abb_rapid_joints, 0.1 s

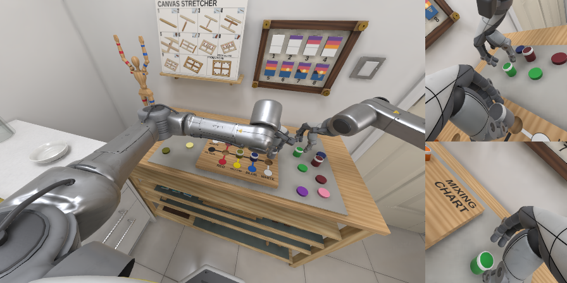R joints 68 61 -61 89 -112 57 -149, 710 -215 82, 2 0 -100, 97 26 2, 49, tips 13 18 134, 26 83 136, 7 84 135, -11 43 71. L joints 74 31 -69 115 45 -79 68, 600 -85 109, 2 -2 -100, -86 51 -2, 27, tips 15 -28 134, 26 -71 135, 7 -71 135, -12 -46 60. Torso joints 622. Base. Camera 136 24 528, 71 22 -67, 30 -95 0
T_ROB_R: MoveAbsJ [67.8,60.8,-60.9,88.7,-112.1,57.3,-149.1], vmax, fine, tool0;
T_ROB_R: g_MoveTo 49.4;
T_ROB_R: Set_thumb [13.2,17.8,134.0];
T_ROB_R: Set_index [25.7,83.3,135.8];
T_ROB_R: Set_middle [6.9,83.6,135.4];
T_ROB_R: Set_ring [-10.6,43.1,70.9];
T_ROB_L: MoveAbsJ [74.0,31.0,-69.1,114.8,44.9,-78.6,68.1], vmax, fine, tool0;
T_ROB_L: g_MoveTo 27.1;
T_ROB_L: Set_thumb [14.8,-27.5,133.8];
T_ROB_L: Set_index [25.8,-70.5,135.5];
T_ROB_L: Set_middle [7.0,-71.1,135.2];
T_ROB_L: Set_ring [-11.5,-46.4,60.1];
Set_torso [622.4];
Set_base [0.0,0.0,0.0];

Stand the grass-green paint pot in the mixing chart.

T_ROB_R: MoveAbsJ [65.9,60.1,-61.7,88.5,-114.1,55.4,-148.2], vmax, fine, tool0;
T_ROB_R: g_MoveTo 39.5;
T_ROB_R: Set_thumb [14.1,22.0,134.0];
T_ROB_R: Set_index [25.7,78.1,135.8];
T_ROB_R: Set_middle [6.9,78.6,135.4];
T_ROB_R: Set_ring [-10.6,43.1,70.6];
T_ROB_L: MoveAbsJ [72.0,30.5,-71.1,113.9,42.1,-76.8,68.5], vmax, fine, tool0;
T_ROB_L: g_MoveTo 12.5;
T_ROB_L: Set_thumb [15.6,-39.5,131.2];
T_ROB_L: Set_index [24.8,-64.1,133.8];
T_ROB_L: Set_middle [6.8,-65.9,133.3];
Set_torso [625.4];
Set_base [0.0,0.1,0.0];
